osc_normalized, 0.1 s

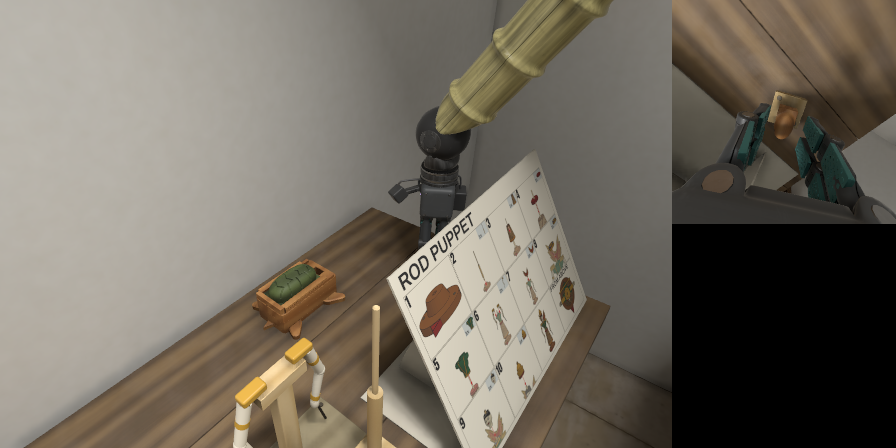R 689 -303 75, -1 0 -100, 38 -92 0, 46. Camera 454 333 587, 48 -67 -57, -83 -56 -4

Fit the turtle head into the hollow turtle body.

[-0.001, 0.001, -0.044, 0.000, 0.000, 0.000, 0.19]
